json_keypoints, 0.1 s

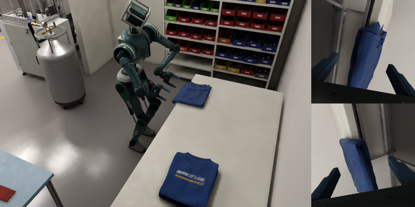R 356 -97 814, 94 -1 -34, -34 -2 -94, 98. L 364 120 816, 94 1 -34, 34 1 94, 100. Base. Camera 1043 -1726 2156, -34 70 -63, 91 42 -3
{"right": {"points": [242.7, -95.2, 855.0, 375.8, -95.6, 869.7, 335.3, -97.5, 758.4]}, "left": {"points": [251.0, 119.6, 857.3, 384.3, 121.0, 872.8, 343.5, 119.7, 760.1]}, "base": [0.0, 0.0, 0.000]}

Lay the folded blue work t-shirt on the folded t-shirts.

{"right": {"points": [241.3, -96.6, 836.6, 372.5, -95.7, 863.2, 342.3, -98.5, 748.8]}, "left": {"points": [249.5, 120.0, 839.1, 380.8, 121.3, 866.4, 350.2, 120.3, 750.5]}, "base": [0.1, 0.0, 0.000]}
